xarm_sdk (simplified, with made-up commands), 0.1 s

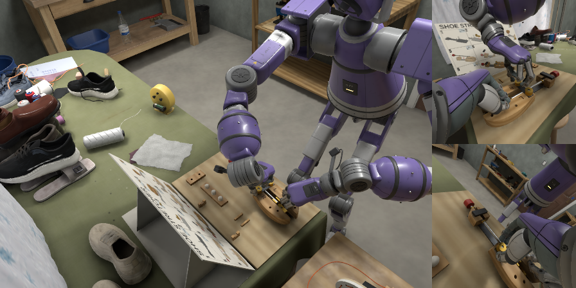R 488 -53 803, -4 -1 -100, -99 -16 4, 25, tips 15 27 125, 24 67 126, 7 67 126, -10 40 66. L 458 35 801, -11 -48 -87, -88 45 -14, 0, tips 15 -42 124, 22 -51 126, 4 -50 125, -11 -45 118. Base. Camera 1008 325 1595, -50 -53 -68, -67 74 -8
right.set_servo_cartesian([487.7, -52.9, 802.9, 177.8, 0.0, -80.8])
right.set_gripper_position(224)
right.move_thumb(15.1, 26.8, 124.6)
right.move_index(23.7, 67.1, 125.8)
right.move_middle(6.5, 67.1, 125.5)
right.move_ring(-9.9, 40.3, 65.7)
left.set_servo_cartesian([458.0, 34.6, 801.2, -171.0, -28.2, -121.4])
left.set_gripper_position(0)
left.move_thumb(14.5, -41.6, 123.8)
left.move_index(21.6, -51.1, 125.8)
left.move_middle(4.0, -49.5, 124.9)
left.move_ring(-11.2, -45.1, 118.0)
base.move(0.0, 0.0, 0.0)

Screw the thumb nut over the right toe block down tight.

right.set_servo_cartesian([487.3, -52.7, 801.4, 178.2, -0.3, -80.7])
right.set_gripper_position(123)
right.move_thumb(15.0, 32.8, 124.6)
right.move_index(23.7, 60.1, 125.8)
right.move_middle(6.5, 61.1, 125.5)
right.move_ring(-9.9, 40.3, 65.2)
left.set_servo_cartesian([456.2, 35.0, 794.4, -171.7, -28.7, -121.1])
left.move_thumb(14.6, -44.6, 122.8)
left.move_index(20.7, -47.4, 124.5)
left.move_middle(3.9, -49.8, 124.4)
left.move_ring(-12.2, -51.6, 121.7)
base.move(0.0, 0.1, 0.0)
